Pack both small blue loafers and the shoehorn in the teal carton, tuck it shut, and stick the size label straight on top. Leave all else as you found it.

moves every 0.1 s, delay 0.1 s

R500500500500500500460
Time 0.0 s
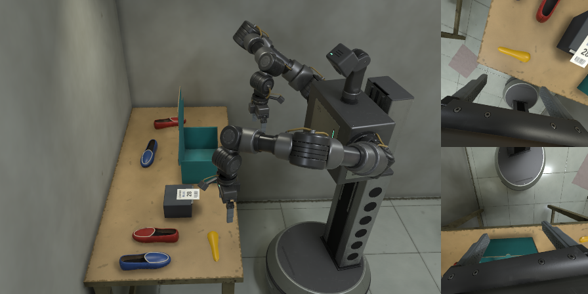C537 R543733586500600500521500402110e531654647 L507746480500600500479500598110e564663457

R501498501500505500460e504495501
R502494502500512500460e510488504
R503489503500523500460e520477506
R504484504500533500460e522476508
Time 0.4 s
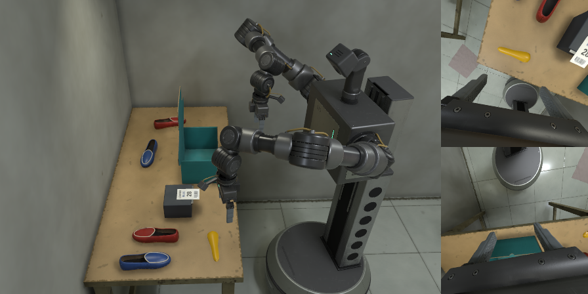C537 R543730587500600500498500400061e535649648 L507746480500600500479500598110e564663457

R504480505500541500464e519481510
R505478506500546500500e515487511
R505478507500548500500e514489511
R505478506500547500500e514490510
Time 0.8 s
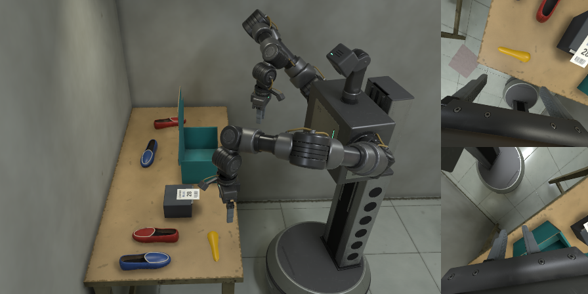C537 R545723589500600500445500417032e542643652 L507746480500600500479500598110e564663457

R505478506500548500500e514490509
R505478506500548500500e514490509
R505479506500546500500e514491508
R505480506500545500500e515490507
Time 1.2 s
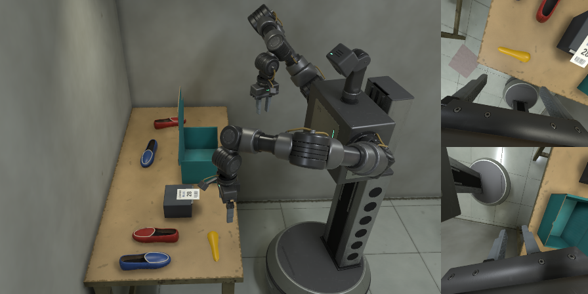C537 R547714592500600500405500469032e548639656 L507746480500600500479500598110e564663457

R504483505500538500500e519487506
R503487503500527500500e517488504
R502492502500516500500e510494502
R500497501500507500500e503498501
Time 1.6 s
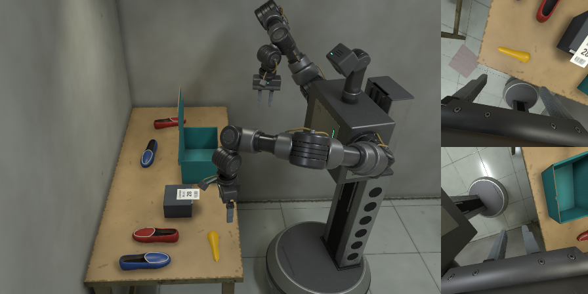C537 R549708593500600500401500511032e554635658 L507746480500600500479500598110e564663457

hold
hold
R501500500
B501500500
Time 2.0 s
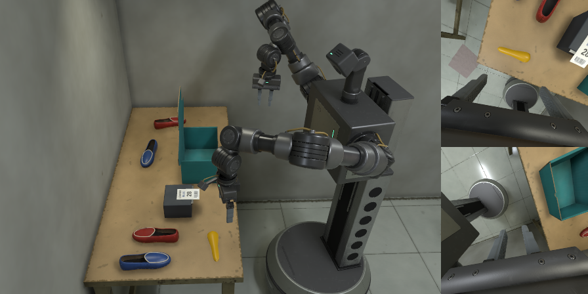C537 R548708594500600500401500512032e554634658 L507746480500600500479500598110e564663457

B507500501
B519500503
B532500505
B544500507
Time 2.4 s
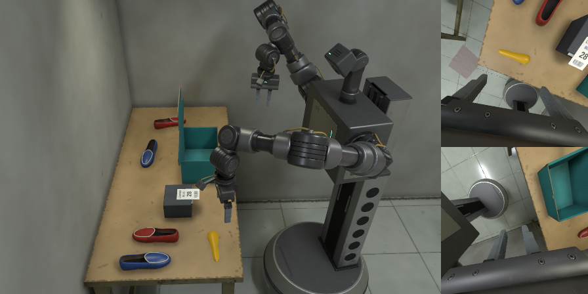C537 R542707592499600500401499511032e546634656 L502745478499600500478500598110e557663455

B553500508
B560501509
B563501510
B564501509
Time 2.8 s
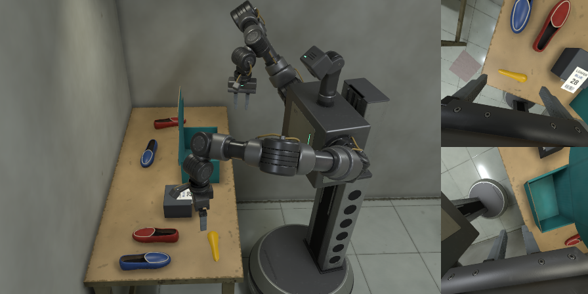C537 R516708583500600500400500508032e520634648 L479746468500600500475500597110e536663447

B562500508
B559500508
B552500508
B542500508
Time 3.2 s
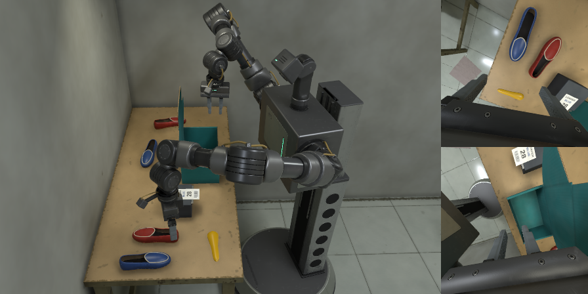C537 R491708575500600500400500506032e494634640 L456746459500600500473500596110e515663440

B532500506
B520500503
hold
hold
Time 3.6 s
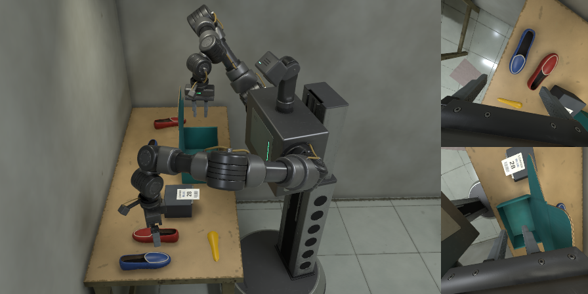C537 R482708571500600500400500505032e483634636 L448746455500600500472500596110e507663436

hold
hold
hold
R494494502 L502502492500498500460
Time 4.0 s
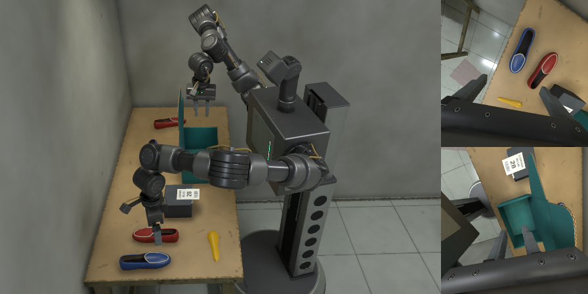C537 R483708571500600500400500505032e484634636 L449746455500600500472500596110e507663436

R491484507 L507501484500496500460
R485473511e520489507 L513500473500493500460
R478466515e531482505 L517501463500490500460
R466462519e538477498 L521502453500487500460
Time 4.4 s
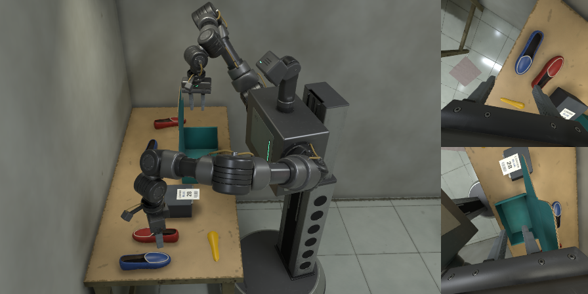C537 R476698576500600500400500505032e491630639 L453746445500600500464500593064e512664429

R458464522e537476489 L523503448500486500468
R450476524e521483483 L523503446500486500500
R446492525e501494484 L522503447500486500500
R446512526 L520503451500487499500
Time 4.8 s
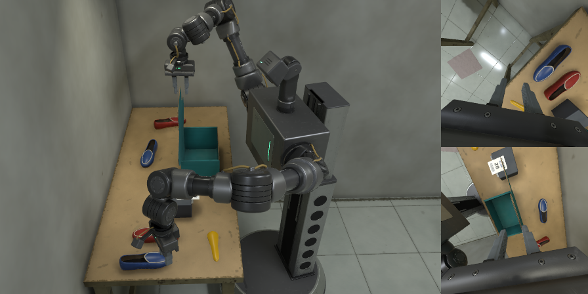C537 R458688584500600499400500505032e500624634 L463747424499600500446499584032e523666417

R448528525 L518503458500488499500
R455541524 L513501468499491500500
R462549522 L509500478499494500500
R470553520 L505500489
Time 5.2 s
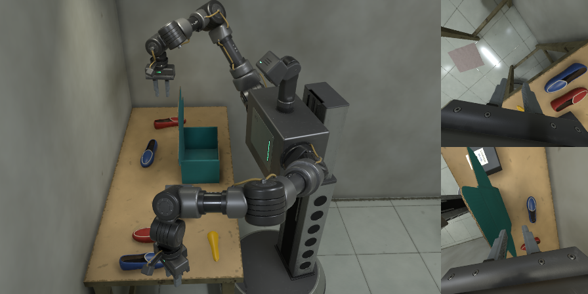C537 R439702594500600500400500505032e488632637 L469748409500600500435500576032e530668412

R474556519
R477558518
R481558518e469539520
R485558517500501500500e471541520
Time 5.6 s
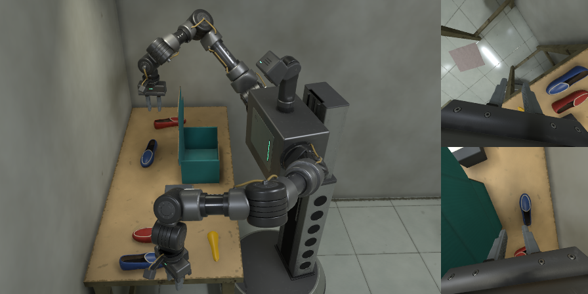C537 R428729602500600500400500505032e475645644 L470748409500600500435500576032e530668412

R487559518e474543520
R488559517e478542518
R490558516e481542516
R491555515e483543515
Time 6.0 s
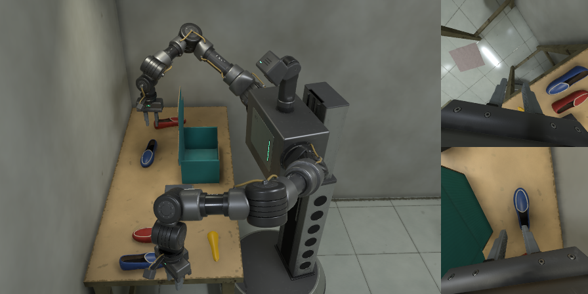C537 R424750608501600500400501506032e465663651 L469748409500600500435500576032e530669412

R493549514e486540513
R495538511
R497525507
R499511503
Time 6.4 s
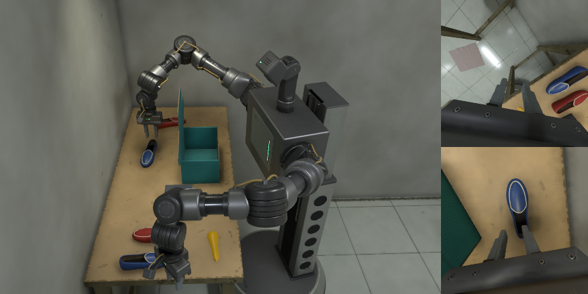C537 R421767613501600500400500506032e461675654 L469748409500600500435500576032e530668412

R500503501
hold
hold
R501508500e498509502
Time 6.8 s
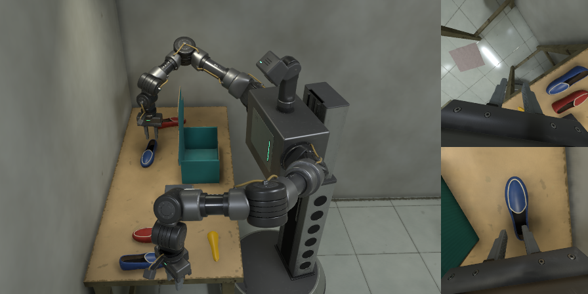C537 R421768613500600500400500506032e461676655 L470748409500600500435500576032e530668412

R501516500e495518503
R501525500500499500500
R500528500
R501529500
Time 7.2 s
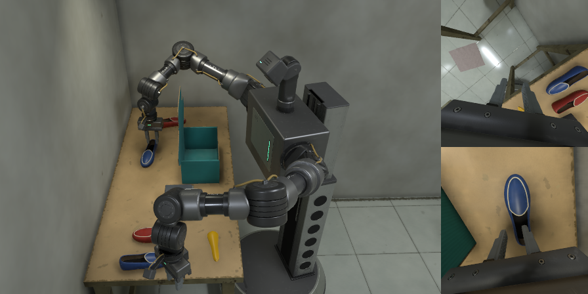C537 R422777613500600500400500505032e459683655 L469748409500600500435500576032e530668412

R501526500e495519500
R501523499e496521502
R500519500e497518502
R500511500
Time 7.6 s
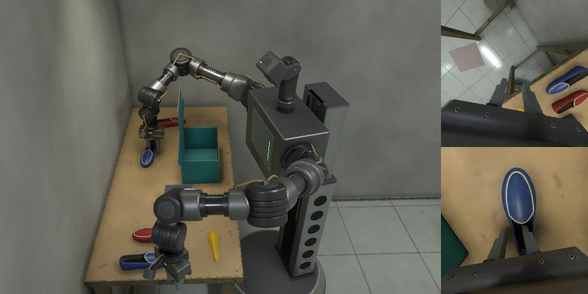C537 R422786613500600500400500505032e457691656 L469748409500600500435500576032e530669412

hold
hold
R500499500500500500468
hold
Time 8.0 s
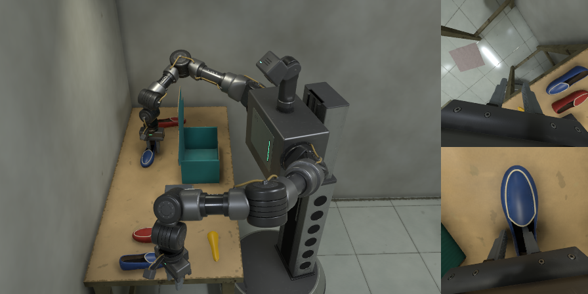C537 R422787613500600500400500505032e457691656 L470748409500600500435500576032e530669412

hold
hold
hold
hold
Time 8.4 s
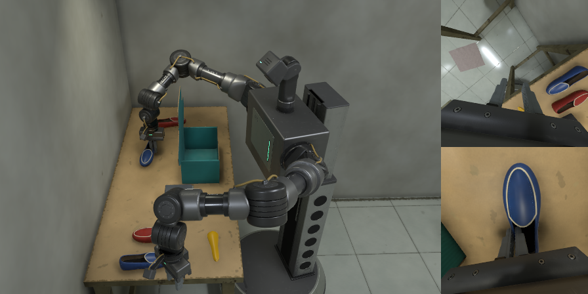C537 R422787613500600500400500505006e457691656 L470748409500600500435500576032e530669412

hold
hold
R500490500
R500479499
R501464497
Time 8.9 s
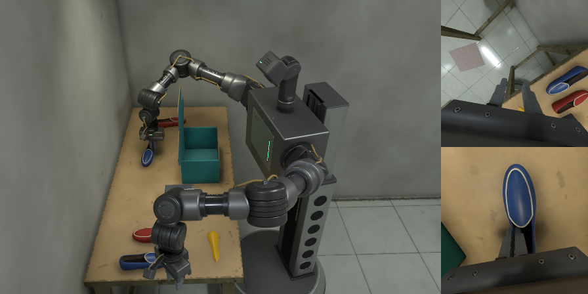C537 R422785613500600500400500505005e457689656 L469748409500600500435500576032e530669412

R504455494500499501500
R507446487500498501500
R510442481500496500500e508460490
R512439476500496500500e510453484
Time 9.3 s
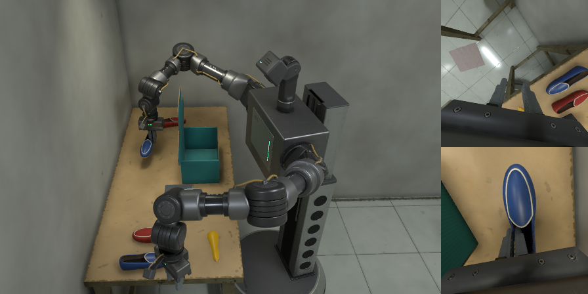C537 R424766610499600500400499503005e461677655 L469748409500600500435500576032e530668412

R513439474500496500500e513451481
R514439473500495501500e515453480
R513439473500495501500e519451478
R514440473500495501500e521454476
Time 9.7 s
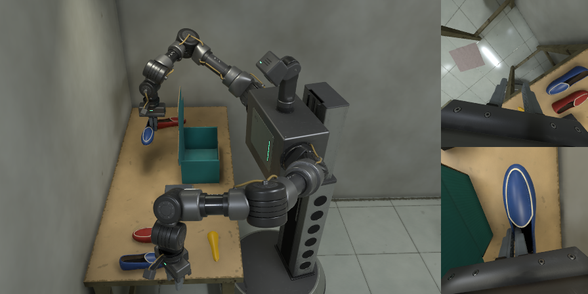C537 R429741599498600500400498496005e467657647 L469748409500600500435500576032e530668412

R514440473499494501500e523457476
R515441472499493501500e527457474
R517442471499493501500e528460473
R521443470500492501500
